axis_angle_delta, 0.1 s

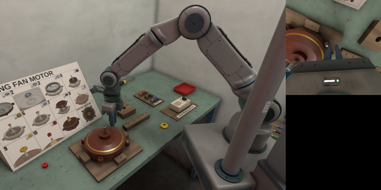R 242 521 62, -1 0 -100, 91 -41 -1, 12. Camera -416 515 590, 85 -16 -51, -16 -99 5

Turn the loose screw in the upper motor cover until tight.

position: 0.6 0.9 0.0; rotation: -0.19 0.94 0.28 0.2; gripper: 1.2
